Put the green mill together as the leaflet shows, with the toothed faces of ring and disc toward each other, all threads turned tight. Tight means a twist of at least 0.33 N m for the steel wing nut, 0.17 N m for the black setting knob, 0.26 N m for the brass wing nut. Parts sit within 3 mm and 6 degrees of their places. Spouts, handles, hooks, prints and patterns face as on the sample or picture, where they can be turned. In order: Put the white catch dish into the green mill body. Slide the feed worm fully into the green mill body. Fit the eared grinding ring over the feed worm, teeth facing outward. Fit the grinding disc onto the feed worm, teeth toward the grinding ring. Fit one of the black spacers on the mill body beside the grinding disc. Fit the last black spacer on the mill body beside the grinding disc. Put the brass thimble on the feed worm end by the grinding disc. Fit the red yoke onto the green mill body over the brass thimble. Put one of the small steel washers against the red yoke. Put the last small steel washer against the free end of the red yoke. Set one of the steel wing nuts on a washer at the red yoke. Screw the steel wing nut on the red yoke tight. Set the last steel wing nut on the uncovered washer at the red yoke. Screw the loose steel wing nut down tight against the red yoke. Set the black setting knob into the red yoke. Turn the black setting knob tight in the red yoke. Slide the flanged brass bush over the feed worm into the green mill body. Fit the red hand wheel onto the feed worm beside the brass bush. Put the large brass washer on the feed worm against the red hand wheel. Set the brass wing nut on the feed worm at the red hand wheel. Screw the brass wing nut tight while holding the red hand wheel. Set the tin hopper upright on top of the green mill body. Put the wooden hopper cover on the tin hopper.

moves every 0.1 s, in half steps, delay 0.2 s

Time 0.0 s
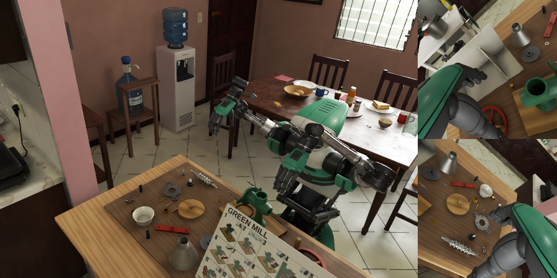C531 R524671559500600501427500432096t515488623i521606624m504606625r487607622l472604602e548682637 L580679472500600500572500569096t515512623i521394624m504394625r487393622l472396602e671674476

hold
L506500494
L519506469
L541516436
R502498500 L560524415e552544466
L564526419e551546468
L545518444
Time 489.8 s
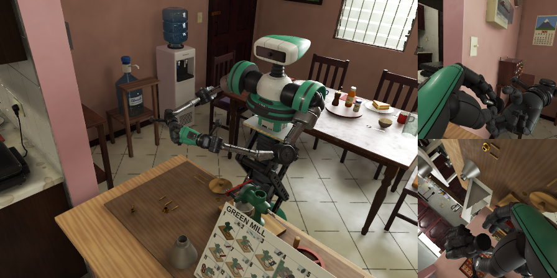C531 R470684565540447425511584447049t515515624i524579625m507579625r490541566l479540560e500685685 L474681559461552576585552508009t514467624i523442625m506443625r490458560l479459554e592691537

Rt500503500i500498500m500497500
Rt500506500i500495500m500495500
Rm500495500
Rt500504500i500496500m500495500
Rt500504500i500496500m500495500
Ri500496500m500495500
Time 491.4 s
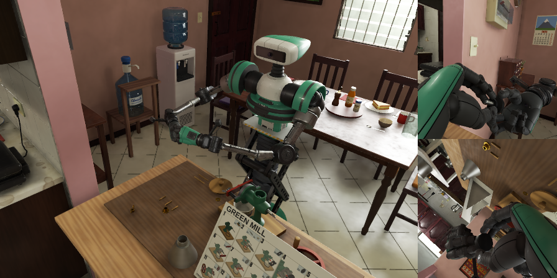C531 R470684565539448425511584447026t516527624i524567625m506568625r490541564l479540558e500685685 L474681559461552576585552508009t514467624i523442625m506443625r490458560l479459554e592691537

Rl501501498
Rr500500497l500500498
hold
Rm500491497r500501497l500500498 Lt501495499i500503499m500503499
Lt500498500i500501500m500501500
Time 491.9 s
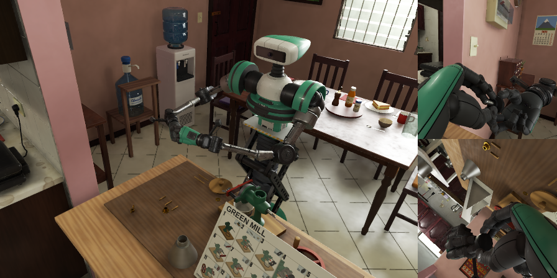C531 R470684565539448425511584447025t515527624i524566625m506568625r490541560l479540555e500685685 L474681559461552576585552508009t515467624i523442625m506443625r490458561l478459555e592691537

Rt501517495r500501498l500501498 Lt500501500i500499500m500499500
Lt500501500i500498500m500499500
Rr499501498l500501498 L500500500t500502500i500498500m500498500
Lt500502500i500497500m500497500
Lt500505500i500494500m500493500r500500501l500500501
Lt500507500i500492500m500490500r500500502l500501502
Lr500501503l501501503
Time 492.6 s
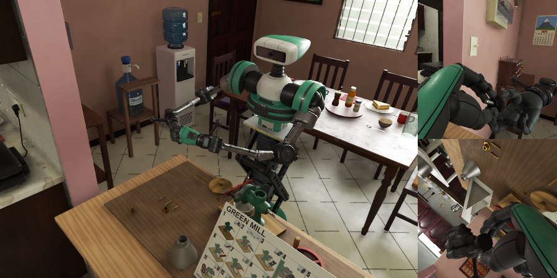C531 R470684565539448425511584447025t515527624i524566625m507568625r490542556l478542551e500685685 L474682559461552576585552508017t515470625i523437626m506438626r490459561l478459555e592691537

Lr500501503l501501503
Lr500501503l500500502
Ll500500501
hold
hold
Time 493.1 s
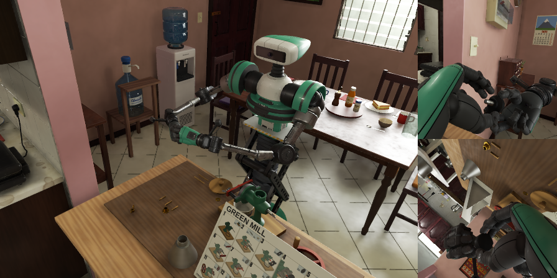C531 R470684565539447425511584447025t515527624i524566625m507568625r490542556l478542551e500685685 L474682559461552576585552508030t515476625i523431626m506430626r491460566l479461559e592691537

L506492490
L511484479l500500501
L516476467
L518474463
L518476465
L515480473
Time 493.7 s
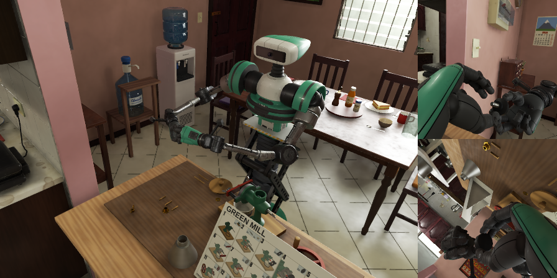C531 R470684565539448425511584447025t515527624i524566625m507568625r490542556l478542551e500685685 L477677552461552576585552508030t515476625i523431626m506430626r490460566l479461560e594690534

L509488486
hold
hold
hold
B501503500
B503512500
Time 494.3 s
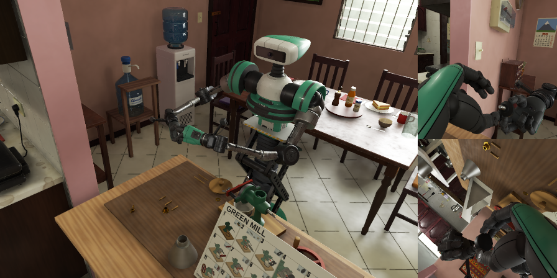C531 R470684565539447425511584447025t515527624i524566625m507568625r490542556l478542551e500685685 L479675550461552576585552508030t515476625i523431626m506430626r490460566l479461560e595689532

B506526500
R506498492 B510540499
B513551499
B515558500
B516561500
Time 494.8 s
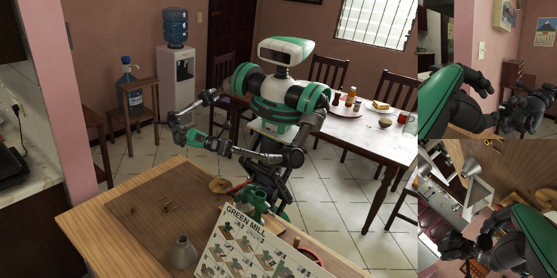C531 R478684553539447425511584447025t515527624i524566625m507568625r490542556l478542551e508685672 L487675538462552576585552507030t515476625i523431626m506430626r490460566l479461560e603689519

B516561499
B514558499
L498500504 B512552500
B510542500
B508530500
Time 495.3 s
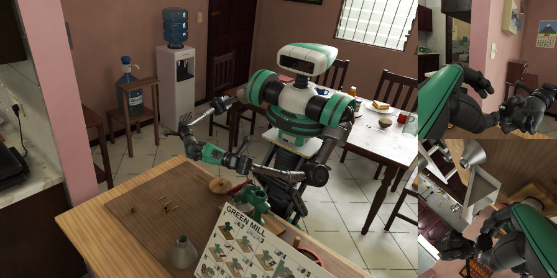C531 R496684523539448424510584447025t515527624i524566625m507568625r490542556l478542551e524685645 L505675508461552576585552508030t515476625i523431626m506430626r490460566l479461560e619689492

B504515500
hold
hold
hold
hold
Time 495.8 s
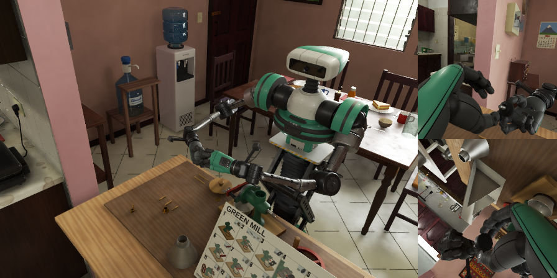C531 R499684519539447425510584447025t515527624i524566625m507568625r490542556l478542551e529685638 L507675503462552576585552508030t515476625i523431626m506430626r490460566l479461560e623689485

hold
hold
hold
hold
hold
